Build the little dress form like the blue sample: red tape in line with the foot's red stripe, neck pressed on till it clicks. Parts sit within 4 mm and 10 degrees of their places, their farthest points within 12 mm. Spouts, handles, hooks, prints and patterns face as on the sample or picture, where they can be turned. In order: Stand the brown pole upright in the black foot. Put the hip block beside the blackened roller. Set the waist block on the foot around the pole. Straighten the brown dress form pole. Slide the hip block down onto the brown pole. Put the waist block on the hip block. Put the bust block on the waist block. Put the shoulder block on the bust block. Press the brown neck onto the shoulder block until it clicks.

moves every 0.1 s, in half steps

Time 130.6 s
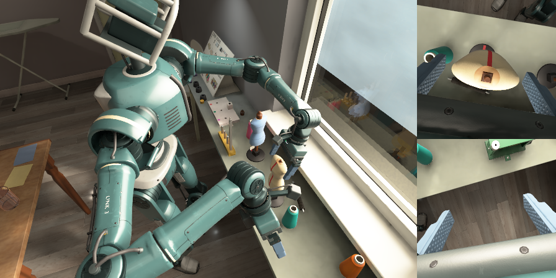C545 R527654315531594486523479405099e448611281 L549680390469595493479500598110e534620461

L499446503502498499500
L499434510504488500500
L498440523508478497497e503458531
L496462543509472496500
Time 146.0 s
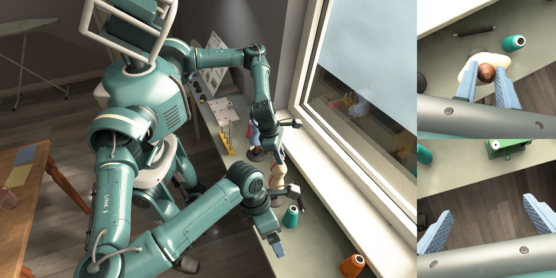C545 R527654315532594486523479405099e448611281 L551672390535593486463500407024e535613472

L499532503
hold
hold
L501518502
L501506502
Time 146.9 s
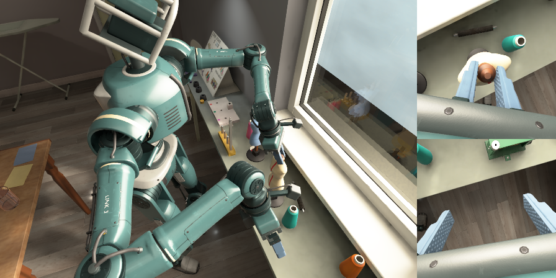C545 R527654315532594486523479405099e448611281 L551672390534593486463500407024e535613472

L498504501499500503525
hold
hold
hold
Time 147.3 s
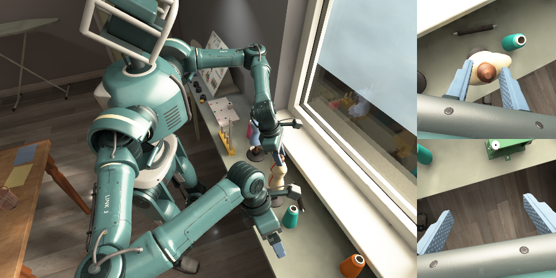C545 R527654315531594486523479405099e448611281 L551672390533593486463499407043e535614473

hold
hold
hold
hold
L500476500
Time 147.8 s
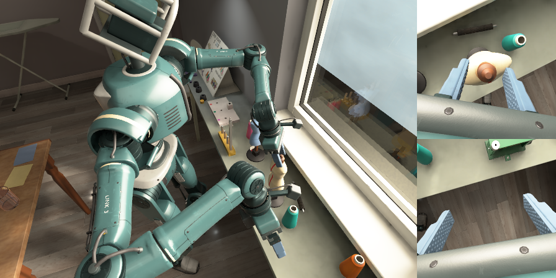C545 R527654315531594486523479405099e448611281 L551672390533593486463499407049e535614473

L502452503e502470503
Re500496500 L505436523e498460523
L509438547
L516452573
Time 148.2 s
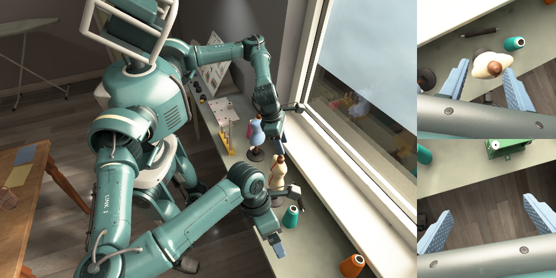C545 R527654315532594486523479405099e448610281 L553659397533593486463499407049e535607478

L520468590
L520478594
L518482588
L515486571
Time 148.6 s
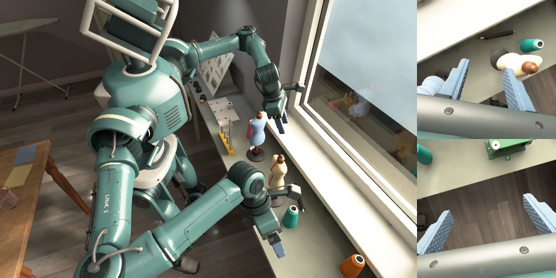C545 R527654315532594486523479405099e448610281 L557655416533593486463499407049e530605496

L511490550
L506494527
hold
hold
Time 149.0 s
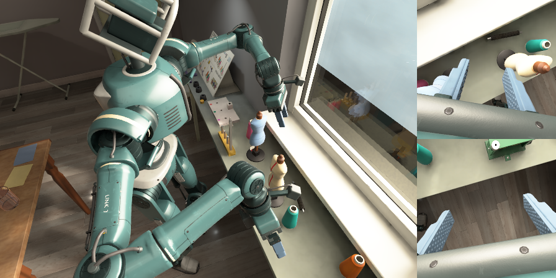C545 R527654315531594486523479405099e448610281 L558653421533593486463499407049e528605503

hold
hold
hold
hold
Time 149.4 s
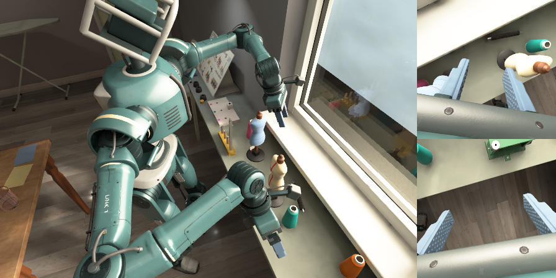C545 R527654315531594486523479405099e448610281 L558653421533593486463499407049e528605503

hold
hold
hold
hold
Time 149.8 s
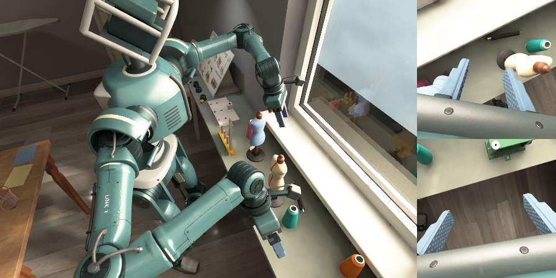C545 R527654315531594486523479405099e448610281 L558653421533593486463499407049e528605503

done
